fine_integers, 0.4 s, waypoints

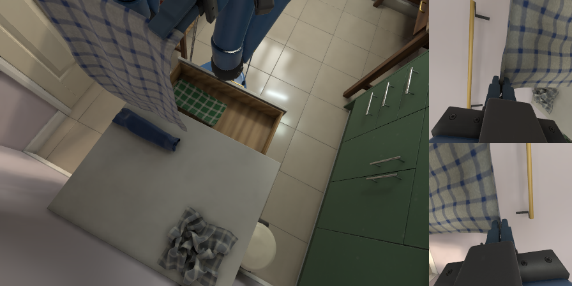R 571 -98 1289, 93 23 -28, 27 6 96, 7. L 569 105 1289, 94 -22 -27, -27 6 -96, 9. Base. Camera 759 265 1521, -30 -6 -95, -45 89 8
57096,-9819,128861,12718,16086,12162,700,56943,10497,128898,-12706,15999,-12071,886,0,0,0

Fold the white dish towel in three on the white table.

57251,-9900,128853,12728,16057,12143,465,57137,10587,128879,-12717,15967,-12053,520,-534,53,1
